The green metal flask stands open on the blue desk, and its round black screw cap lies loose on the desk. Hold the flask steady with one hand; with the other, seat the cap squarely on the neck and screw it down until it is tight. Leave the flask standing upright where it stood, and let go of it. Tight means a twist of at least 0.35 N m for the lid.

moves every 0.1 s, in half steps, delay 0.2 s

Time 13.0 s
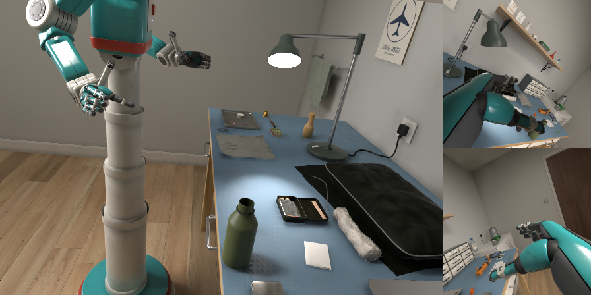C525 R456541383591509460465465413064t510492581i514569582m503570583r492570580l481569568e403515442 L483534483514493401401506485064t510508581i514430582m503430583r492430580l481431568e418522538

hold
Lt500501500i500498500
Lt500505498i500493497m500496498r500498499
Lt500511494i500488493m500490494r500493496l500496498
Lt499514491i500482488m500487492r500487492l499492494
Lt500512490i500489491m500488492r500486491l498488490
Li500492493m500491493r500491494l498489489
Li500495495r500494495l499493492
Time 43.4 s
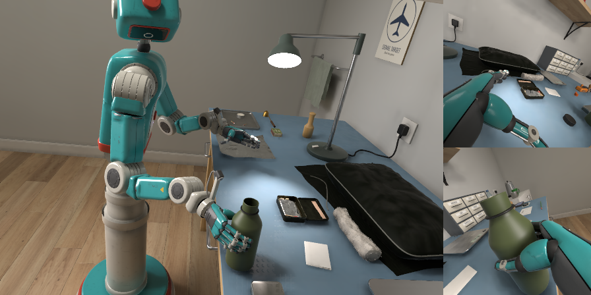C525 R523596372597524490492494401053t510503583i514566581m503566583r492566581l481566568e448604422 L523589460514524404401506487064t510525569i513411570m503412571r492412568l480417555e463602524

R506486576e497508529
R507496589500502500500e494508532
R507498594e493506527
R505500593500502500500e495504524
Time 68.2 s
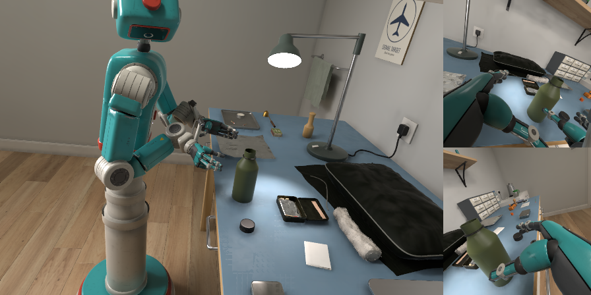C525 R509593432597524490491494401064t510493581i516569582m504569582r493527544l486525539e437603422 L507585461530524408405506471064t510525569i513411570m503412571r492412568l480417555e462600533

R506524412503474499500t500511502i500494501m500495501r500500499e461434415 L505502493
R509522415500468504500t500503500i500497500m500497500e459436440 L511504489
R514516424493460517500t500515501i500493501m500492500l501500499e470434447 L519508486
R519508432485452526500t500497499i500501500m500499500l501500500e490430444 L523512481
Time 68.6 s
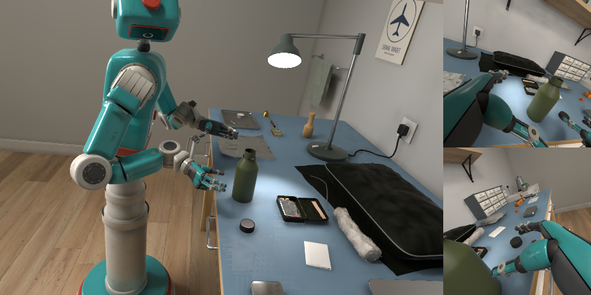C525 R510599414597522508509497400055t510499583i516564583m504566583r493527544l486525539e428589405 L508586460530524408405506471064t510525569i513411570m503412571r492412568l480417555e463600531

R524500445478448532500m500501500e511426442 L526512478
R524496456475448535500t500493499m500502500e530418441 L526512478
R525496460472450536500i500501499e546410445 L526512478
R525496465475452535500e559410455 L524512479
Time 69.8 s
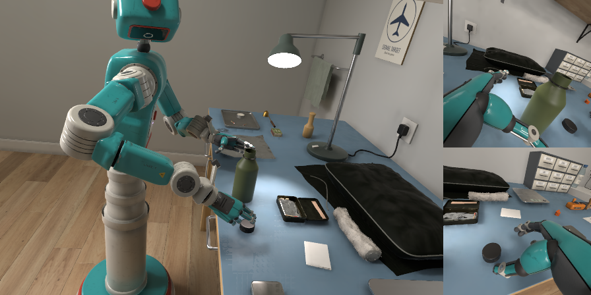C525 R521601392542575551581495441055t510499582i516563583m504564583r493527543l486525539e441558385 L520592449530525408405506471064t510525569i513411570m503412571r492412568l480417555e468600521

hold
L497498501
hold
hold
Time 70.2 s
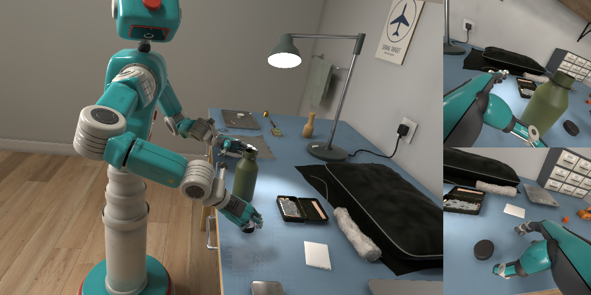C525 R523602389526582551589500454055t510499582i516564583m504564583r493527543l486525539e447558385 L522593448530525408405506471064t510525569i513411570m503412571r492412568l480417555e469600520

R498498504
hold
L498498504
hold
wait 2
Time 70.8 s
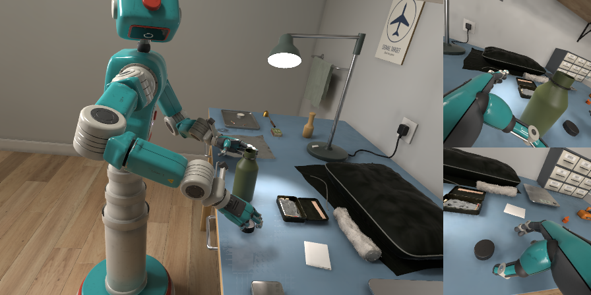C525 R523602389526582551589500454055t510499582i516564583m504564583r493527543l486525539e447558385 L522593448530525408405506471064t510525569i513411570m503412571r492412568l480417555e469600520

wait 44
Re504512502
Re498526504
Re496528505
Re500532506
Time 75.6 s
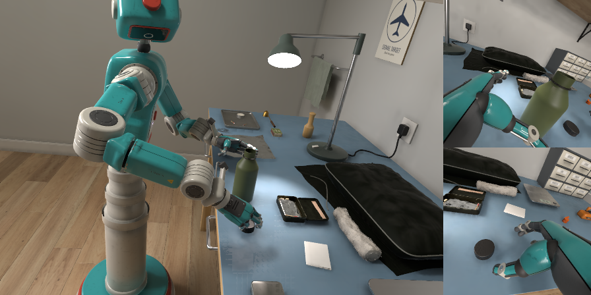C525 R523602389526582551589500454055t510499582i516564583m504564583r493527543l486525539e446559385 L522593448530525408405506471064t510525569i513411570m503412571r492412568l480417555e469600520

Re498540510
Re499544513
Re502546516
Re507550520
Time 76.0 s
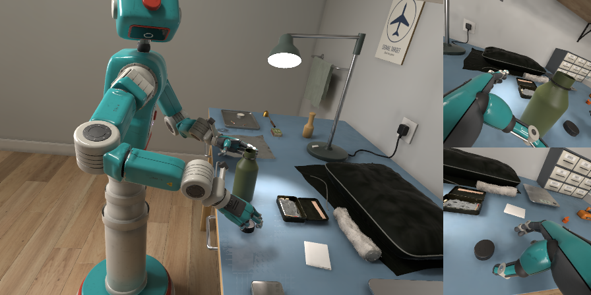C525 R523602389527582551589500454055t510499582i516564583m504564583r493527543l486525539e445566387 L522592448530525408405506471064t510525569i513411570m503412571r492412568l480417555e469600520

Re510552523
Re515550526
hold
Re508512507
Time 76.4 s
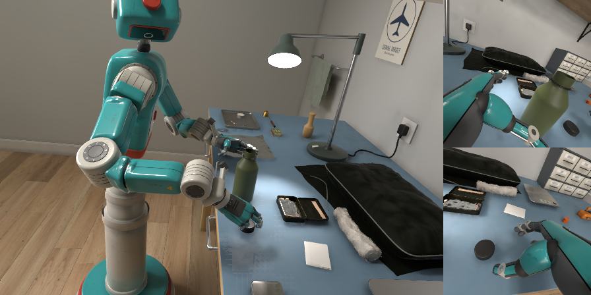C525 R523602389526582551589500454055t510499582i516564583m504564583r493527543l486525539e445577391 L522593448530525408405506471064t510525569i513411570m503412571r492412568l480417555e469600520

hold
hold
hold
hold
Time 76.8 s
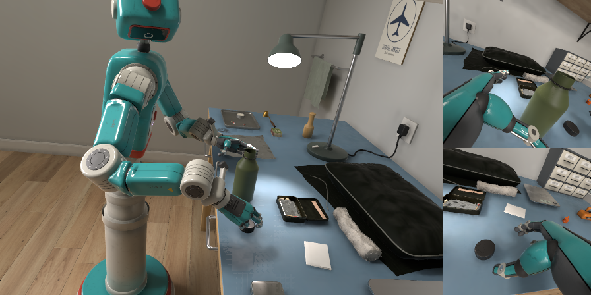C525 R523602389526582551589500454055t510499582i516564583m504564583r493527543l486525539e446582394 L522592448530525408405506471064t510525569i513411570m503412571r492412568l480417555e469600520

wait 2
R501508509i500499500m500499500 L502502486
R503522519t500502500 L506506470
R507532526500498500500t500501500i500499500 L511510457
R508538529t500502500i500498500 L514512450
R508536527500500500500t500501500i500499500m500499500 L512510449e516486450
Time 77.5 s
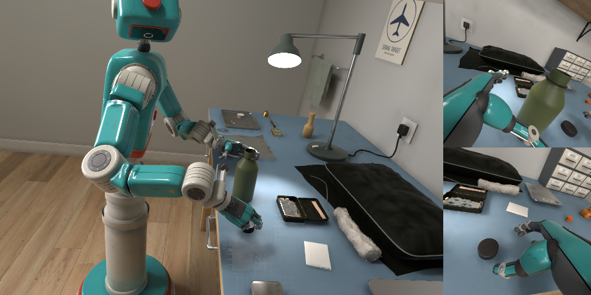C525 R524605391526582551589500454054t510500582i516563583m504563583r493527543l486525539e447583394 L523594443530525408405506471064t510525569i513411570m503412571r492412568l480417555e470600516

R507532525t500502500i500499500 L510510454e521482459
R505524519t500501500m500498500 L509508467e516484470
R503516514t500502500i500498500m500499500 L505504478e513486479
R502512512t499500500i500499500m500499500 L502502486e510488485
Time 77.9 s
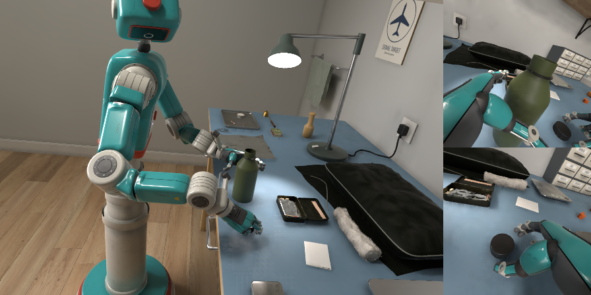C525 R526613397526582551589500455051t510501582i516561583m504562583r493527543l486525539e448586397 L526596433530525408405506471064t510525569i513411570m503412571r492412568l480417555e472597506

R501508509 L502502490e509490489
Rt500499500
hold
Rm498499501
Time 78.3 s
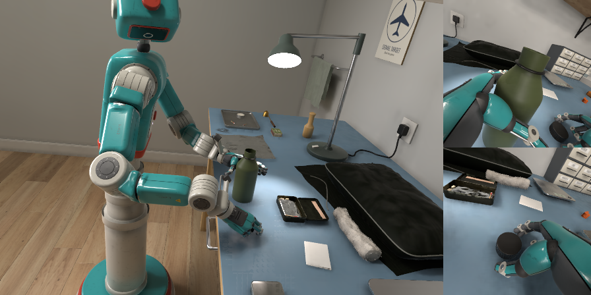C525 R527615398527582551589499455050t509502582i516560583m506561582r493527543l486525539e449588398 L527597429530525408405507471064t510525569i513411570m503412571r492412568l480417555e474595503

L497498501t500498503i500508506m500506505r500506505l501505506
Rm497499501 Lt500492508i500517511m500512509r500512509l502510510
Lt500489508m500512508r500512508l501510510
Lt500491506m500508505r500507504l501504504
Lt500494503m500505503r500506503l500503502
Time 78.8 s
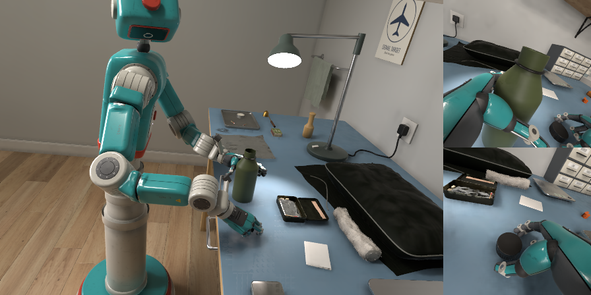C525 R527615398527582550589499455050t510501582i516560583m506561582r493527543l486525539e449588398 L527597429530525408405506471064t510522573i513420577m503418575r492417573l481422560e475595502

hold
Rm497498502 Lt500493503i500505501
Lt500498500m500504501
Rm496498502 Lt500496500i500509502m500505501r500504502l500504503
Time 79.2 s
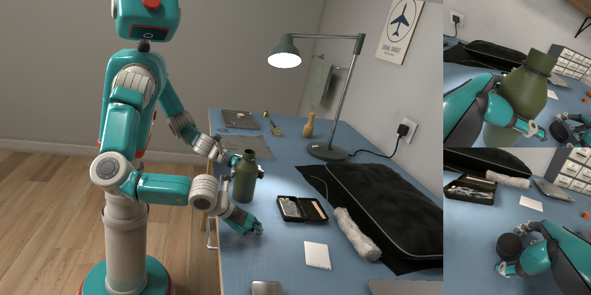C525 R527615398527582550589499455050t510501582i516560583m505561582r493527543l486525539e449588398 L527597429530525408405506471064t510513579i513428581m503427581r492427578l481429566e475595502

Lt500502499i501500500m500504501
Lt500499501r500503501
hold
Lt500497501
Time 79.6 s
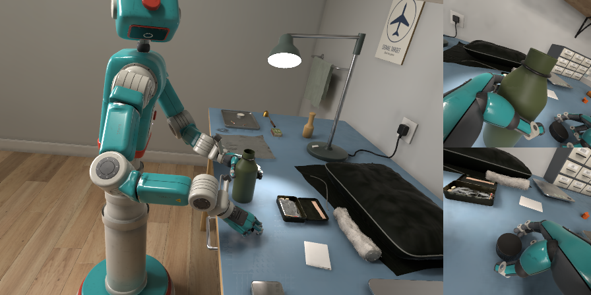C525 R527615398527582550589498455049t510501582i516560583m505560583r493527543l486525539e449588398 L527597429530525408405506471064t510509580i514435583m503431582r492430580l481431568e475595502

Lt500491502i499505502m500503501
Lt501474502i499515503m500508501
Lt502461496i499526500m500513500r500508500l500506503
Lt501476500i500516501m500507500r500506500l500504502
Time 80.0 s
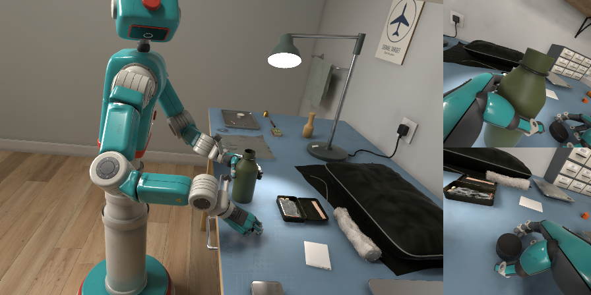C525 R527615398527582550589498455049t510501582i516560583m504560583r493527543l486525539e449588398 L527597429530525408405506471064t510506581i514433583m503433583r492432580l481433569e475595502

Rm496499500 Lt500495501i500503501m500498500r500501500l501500500
Lt500493500i500502500m500502499r500501500l501504501
Lt501472497i500515501m500507499r500503500
Lt503454487i499526499m500513498r500506500
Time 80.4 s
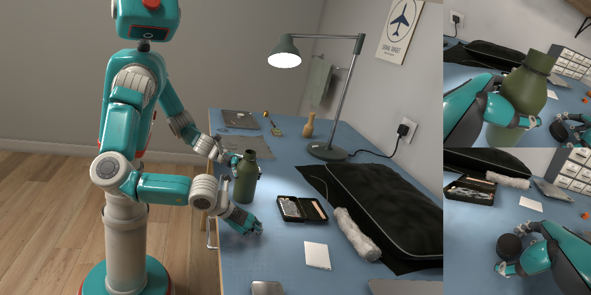C525 R527615398527582550589498455049t510501582i516560583m504560583r493527543l486525539e449588398 L527597429530525408405506471056t510502582i514434583m503437583r492436580l482436570e475595502

Lt505450481i499529497m500515498r500508500l500502501
Lt504452482i500527498
Rm496499501 Lt504451480i500528497m501515498r501509500l500504501
Ll500505502
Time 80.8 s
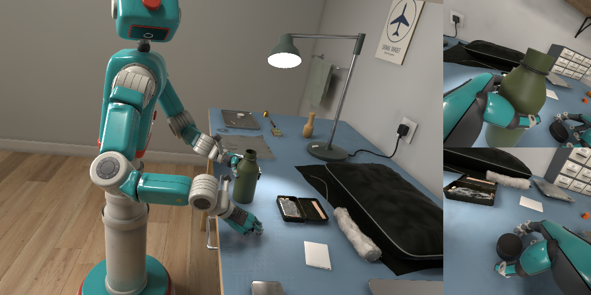C525 R527615398527582550589498455049t510501582i516560583m504561582r493527543l486525539e449588398 L527597429530525408405506471051t511499582i513438583m502439583r491437580l482439571e475595502

hold
L499500502m500515498l501503501e507496503
L499502502e509494504
L499502502e507494503
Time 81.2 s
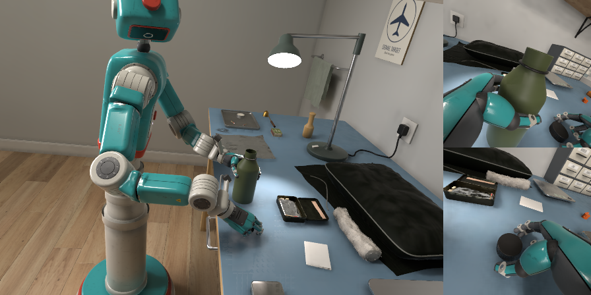C525 R527615398527582551589498455050t510501582i516560583m504561582r493527543l486525539e449588398 L527597429530525408405506471050t512499582i513439583m503439583r492438580l481440572e475595502

L497504501t501450480e507494503
Rm496498502 Le507496503
L499504502
hold
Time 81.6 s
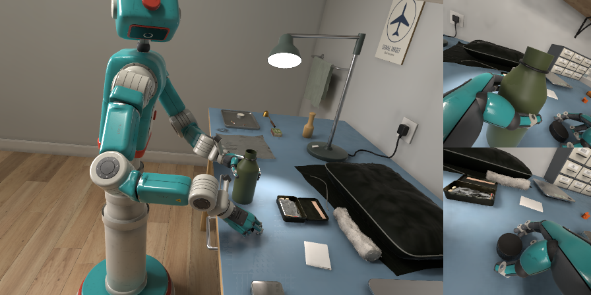C525 R527615398527582551589498455050t510501582i516560583m504561582r493527543l486525539e449588398 L527598429530524408405507471050t513499582i513439583m503439583r492438580l482440572e476594503

hold
Rt500506500i500493500m498494500
Rt500512500i500487500m500488499 Lt500450480l500502501
Rt500512500i500487500
Rt500509500i500495500m499488500
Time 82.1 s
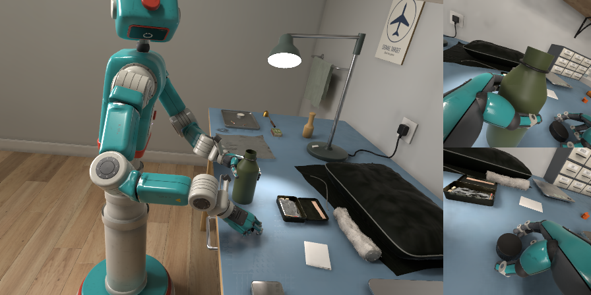C525 R527615398527582550589498455045t510504582i516556583m504560583r493527543l486525539e449588398 L527598429530524408405507471050t513499582i513439583m503439583r492438580l483440572e477594503

Rt500503500m498500500
Rt501511498i499493499m498498500r500500499l500500499 Lt499450480i500527498l501502501
R497504503t502519495i499488497m498494498r500500498l500500498
Rt502520495i498487497m498492499
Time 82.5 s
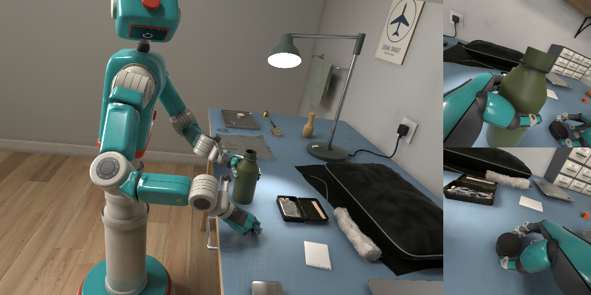C525 R527615398527582551589499455033t510510582i516552583m506555582r493527543l486525539e449588398 L527598429530524408405507471050t512499582i513439583m503439583r492438580l483439571e477594503

R497500503t502520494i498483496m498489498r500500498
R496484505i498482496m499492500r500500498l501500498
R496464509500498500500t503520494
R498440514500484500500t503518495i498485497m500497500r500500498
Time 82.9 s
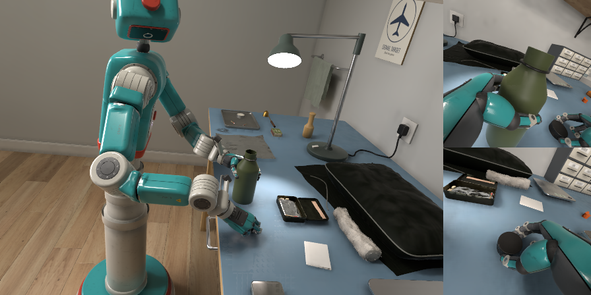C525 R527615398526582551589499455029t509513582i516552583m504551581r493527541l486525537e449588398 L527598429530524408405506471051t512499582i514438583m503439583r492438580l483439571e477594503

R500426517500468500500t503515496i498487497m500499499l500500499
R501426518500452500500r500500498 Lt498450479m501515498l500501501
R504434517500438500500m500498500
R504438517500432500500l500501499
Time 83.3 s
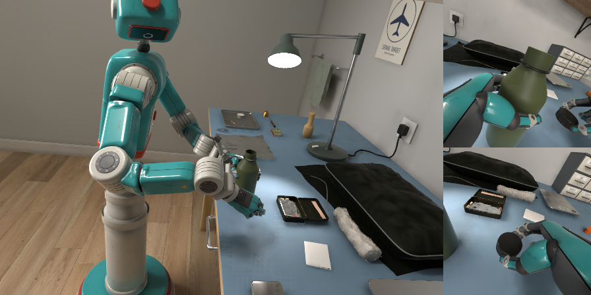C525 R527600402514582555597500475030t510512582i515551583m504551582r494527539l486526535e452581393 L527598429530524408405506471051t512499582i514438583m503439583r492438580l483439571e477594503

R501436518500432500500
R500436517500432500500
R501438518500432500500
R502438520501432498500
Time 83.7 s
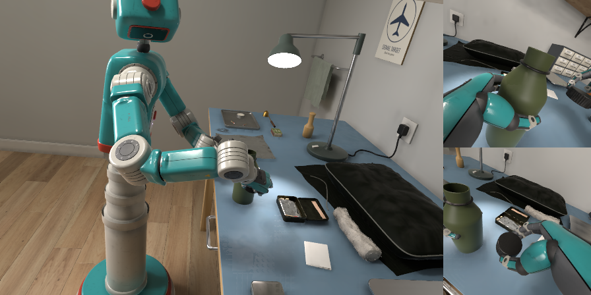C525 R527589405489582556598500519030t510512582i515551583m504551583r494527538l486526534e462574391 L527598429530524408405506471050t511499582i514439583m504439583r492438580l483439571e477594503

R502438522501434498500
R500448522500444500500
R498460521500456500500e550450531
R497470523500462500500e536448523
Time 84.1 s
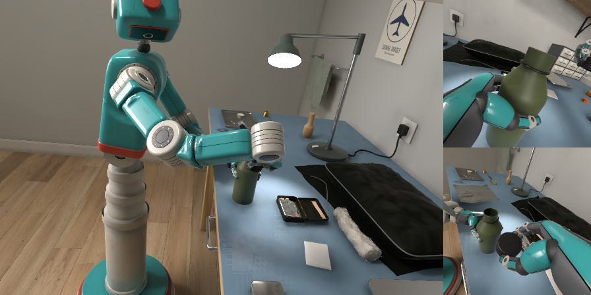C525 R528576408464582545578500563030t510512582i515551583m504551583r494527538l486526534e479565397 L527598429530524408405506471050t511499582i514439583m504439583r492438580l483439571e477594503

R496476531500464500500e527452519
R497486559500460500500t501515497r500501499e523476524
R498500584500458500500e525500529
R496512589500462500500e517512526
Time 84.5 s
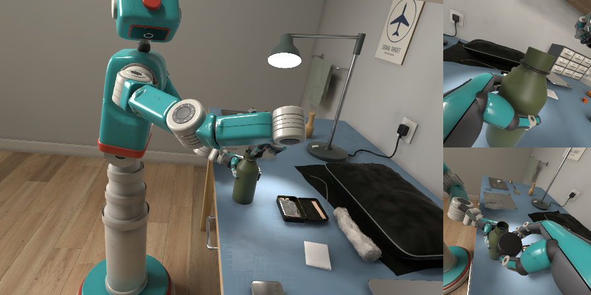C525 R528571413453582532556500583030t510512582i515551583m504551583r494527538l486526534e488555402 L527598429530524408405506471050t511499582i514439583m504439583r492438580l483439571e477594503

R494520573500474500500
R496524542500486500500
R497522514
R497512503
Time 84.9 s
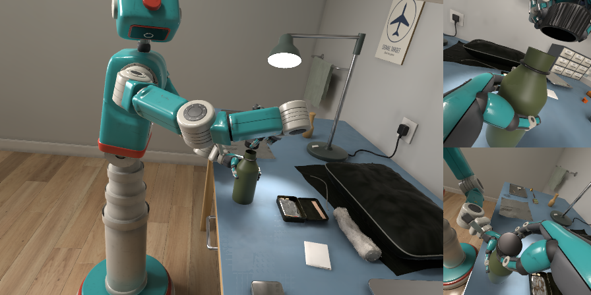C525 R527574429446582520534500594030t508512582i515551583m504551583r494528537l486527534e491556407 L527598429530524408405506471050t511499582i514439583m504439583r492438580l483439571e477594503

hold
Rt504516496r500501500l500501500
Lt501449480m499514498r501508500l499501500
hold
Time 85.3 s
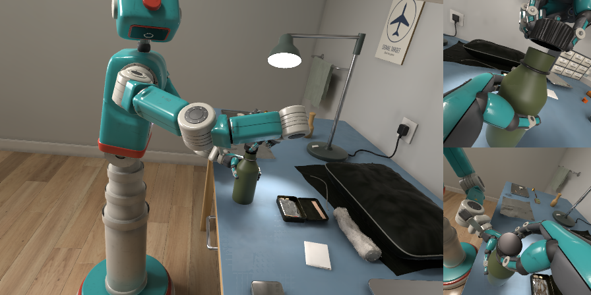C525 R528576430446582519533500594030t509512582i515551583m504551583r494528537l486527534e492558407 L527598429530524408405506471050t511499582i514439583m504439583r492438580l483439571e477594503

hold
R492498503
hold
Rt501515497i499486497
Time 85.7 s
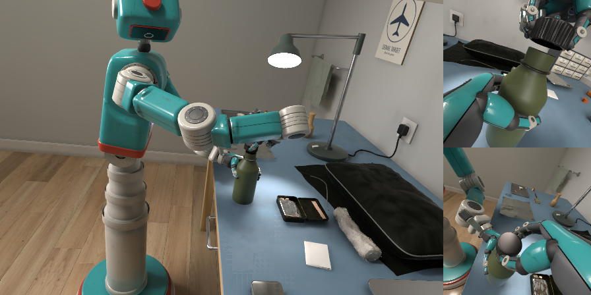C525 R528576430446582519533500594030t510512582i515551583m504551583r494528537l486527534e492558407 L527598429530524408405506471050t511499582i514439583m503440583r493438580l483439571e477594503

hold
hold
R499500502499500493500
R502502501496500488500
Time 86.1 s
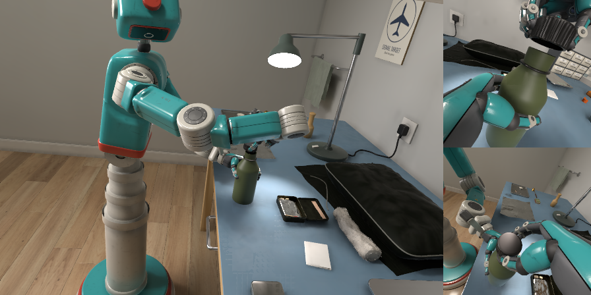C525 R527576430446582519533500594030t509512582i516551583m504551583r494528537l486527534e491558407 L527598429530524408405506471051t511500582i514439583m503439583r493438580l483439571e477594503

R499506502t504516496i498487497
R497508501
R497508501
R497508503
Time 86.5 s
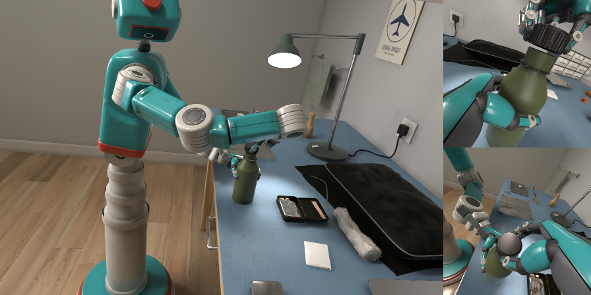C525 R528577430450585518533499594030t509512582i516551583m504551583r494528537l486527534e491559406 L527598429530524408405506471051t511499582i514439583m503439583r493438580l483439571e477594503

R497510503
R495510502
R495508502
R497506503
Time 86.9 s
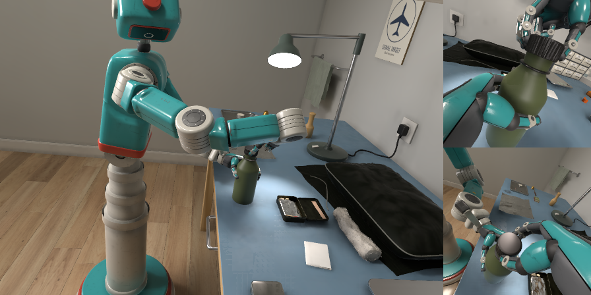C525 R528579430450585518533499594030t510512582i515551583m504551583r494528537l486527534e490560406 L527598429530524408405506471051t511499582i514439583m503439583r493438580l483439571e477594503

Lt501449479r500508500
Rt501517497i499486497m501498500 Ll501500500
Rt501519495i498485496m501497499
Rt502521494i498484496m501496499
R495500502498502499500t502522494i498483496m500496499
R496500500498514499500
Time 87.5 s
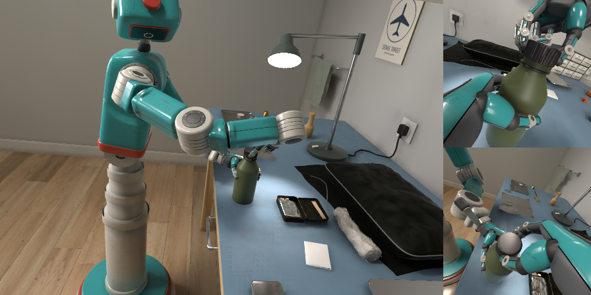C525 R528580430450585518533499594029t510512582i515551583m505551582r494528537l486527534e490560406 L527598429530524408405506471051t511499582i514439583m503439583r493438580l484438571e477594503

R496500500500528500500
R494500498500544500500 Ll499500500
R493502497500556500500
R493502497500562500500
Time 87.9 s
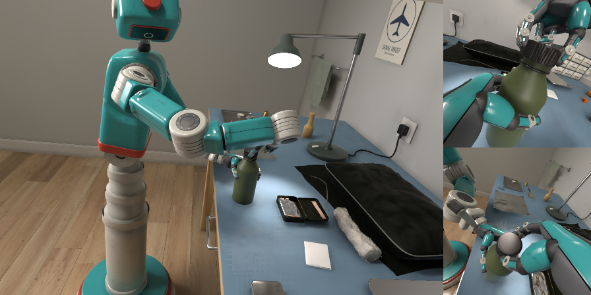C525 R528580430454585525546500589029t509512582i515551583m505551582r494528537l486527534e488561403 L527598429530524408405506471051t511499582i514439583m503439583r493438580l484438571e477594503

R493500497500564500500
R493500497500562500500e440482461
R492502499500562500500
R492502499500564500500
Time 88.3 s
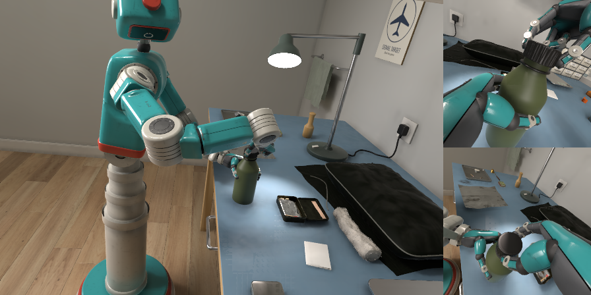C525 R528580429469585542580500560029t508512582i515551583m505551582r494528537l486527534e476562394 L527598429530524408405506471051t511499582i514439583m503439583r493438580l483438571e477594503

R492502499500562500500t505521494i498482495
R492502499500562500500
R491502501500562500500
R490502503500562500500
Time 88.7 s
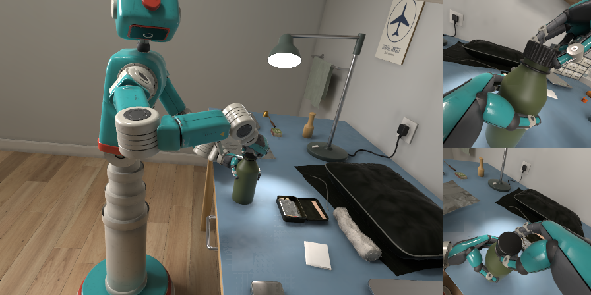C525 R527581429490585551598500519029t510512582i516551583m505551582r494528537l486527534e464557388 L527598429530524408404506471051t511499582i514439583m503439583r493438580l483438571e477594503

R490502503500562500500
R490502503500562500500
R492502503500564500500t501521494
R491500505500564500500
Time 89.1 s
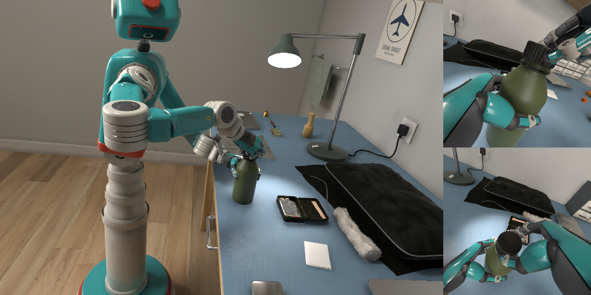C525 R526581429517585549595500468029t511513582i516552583m505551582r494528537l486527534e459553386 L527598429530524408404506471051t511499582i514439583m503439583r493438580l483438571e477594503

R493500506500564500500
R493500506500562500500
R493500506498562499500 Lt502449479r499509501
R493502506498564499500
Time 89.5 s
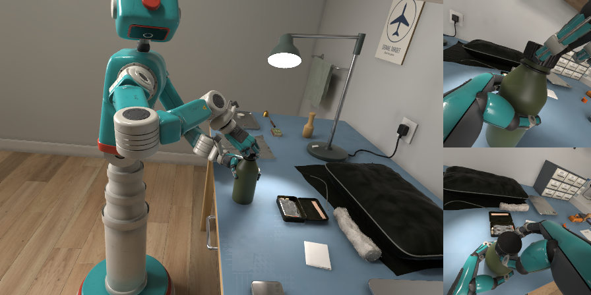C525 R526581429535585539575500433029t510513582i516551583m505551582r494528537l486527534e464557387 L527598429530524408405506471051t511499582i514439583m503439583r493438580l483438571e477594503

R493500506500562500500e561528540
R493500506500552500500e553504534 Lr500508500
R495502507500542500500e543462522
R495502507499538502500e538434518
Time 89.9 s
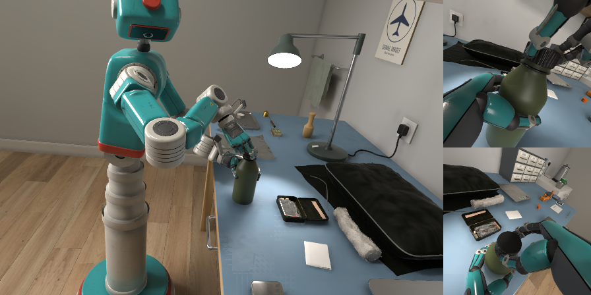C525 R525581430548585520539500408029t510513582i515551583m505551582r494528537l486527534e476564394 L527598429530524408405506471051t511500582i514439583m503439583r492438581l483438571e477593503

R495500502499538502500e533426520
R497500503500536500500t501520494i498482495e531434525
R497500501500526500500t500510498i499491499m500498500
R496500500500514500500t501500500i500501500m500501500e509484510
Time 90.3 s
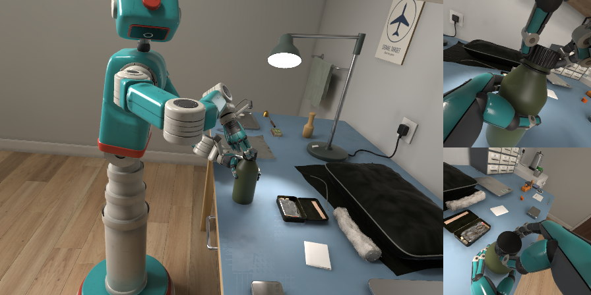C525 R525581430552585505509500400029t510513582i516551583m505551582r494528537l486527534e486549400 L527598429530524408405506471051t511499582i515439583m503439583r492438580l483438571e477594503

Rt500498500i500503500m500503500
Rt500497500i500505500m500505500
Rt499491500i500509500m500508500r500499501l500500501
Rt499491500i500505500m499505500r500498502l500500502
